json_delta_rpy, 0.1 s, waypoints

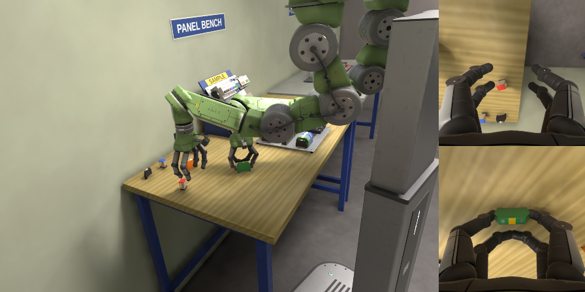R 419 158 34, 0 0 -100, 56 83 0, 48, tips 19 -31 146, 18 33 146, -18 5 137, -18 -5 137. L 404 417 129, 1 0 -100, -27 96 -1, 65, tips 19 41 147, 18 -40 146, -18 -40 146, -18 40 146. Base. Camera -343 868 614, 71 -56 -42, -65 -75 -10

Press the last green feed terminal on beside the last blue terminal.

{"right": {"position": {"x": 0.1, "y": 0.1, "z": 17.2}, "rotation": {"roll": -0.1, "pitch": 0.2, "yaw": -0.7}, "grip": 0.27, "thumb": {"thumb_x": -0.1, "thumb_y": 48.0, "thumb_z": -25.5}, "index": {"index_x": 0.0, "index_y": -63.4, "index_z": -42.8}, "middle": {"middle_x": 0.0, "middle_y": -30.8, "middle_z": -21.1}, "ring": {"ring_x": 0.0, "ring_y": 31.0, "ring_z": -21.1}}, "left": {"position": {"x": -0.3, "y": 0.7, "z": 0.5}, "rotation": {"roll": -0.1, "pitch": 0.0, "yaw": -0.3}, "thumb": {"thumb_x": 0.0, "thumb_y": 0.6, "thumb_z": -0.5}, "index": {"index_x": 0.0, "index_y": 0.3, "index_z": 0.0}, "middle": {"middle_x": 0.0, "middle_y": 0.5, "middle_z": 0.1}, "ring": {"ring_x": 0.0, "ring_y": -0.6, "ring_z": 0.1}}}
